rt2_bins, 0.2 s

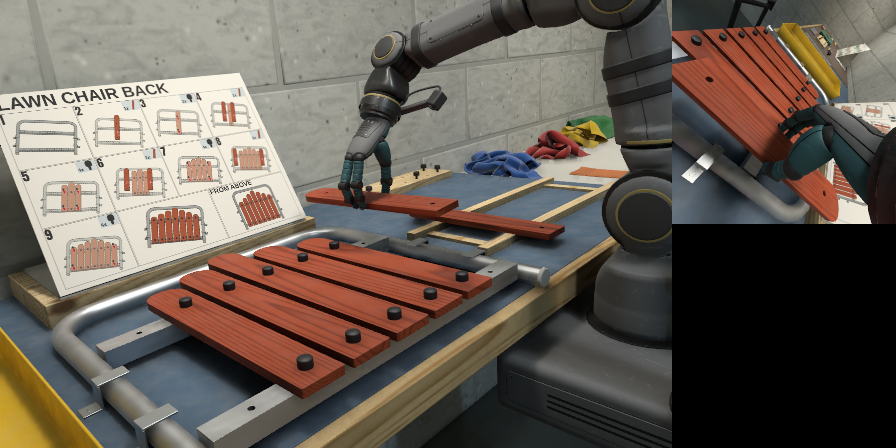R 399 156 102, 0 -7 -100, 0 100 -7, 45, tips 13 11 104, 20 69 105, 5 69 105. Base. Camera -164 724 289, 73 -63 -27, -67 -73 -10

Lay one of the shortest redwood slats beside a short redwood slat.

0 120 165 128 127 128 128 159 128 128 128 128 128 128 128 128 128 128 128 128
